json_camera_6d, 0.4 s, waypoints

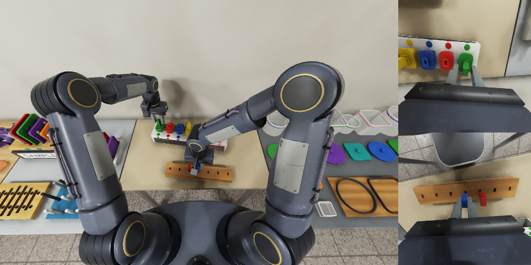R 0 146 687, 0 58 81, -99 -8 6, 12. L -205 -60 793, 0 59 81, -99 -13 9, 30. Base. Camera 747, 0 -58 -81
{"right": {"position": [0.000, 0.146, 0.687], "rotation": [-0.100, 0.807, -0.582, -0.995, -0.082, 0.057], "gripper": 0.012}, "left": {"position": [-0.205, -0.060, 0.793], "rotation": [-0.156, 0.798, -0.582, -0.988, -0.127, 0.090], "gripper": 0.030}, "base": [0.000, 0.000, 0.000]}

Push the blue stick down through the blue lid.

{"right": {"position": [0.001, 0.133, 0.669], "rotation": [-0.086, 0.806, -0.585, -0.996, -0.073, 0.045], "gripper": 0.000}, "left": {"position": [-0.207, -0.071, 0.775], "rotation": [-0.146, 0.801, -0.580, -0.989, -0.119, 0.085], "gripper": 0.030}, "base": [0.000, 0.000, -0.001]}
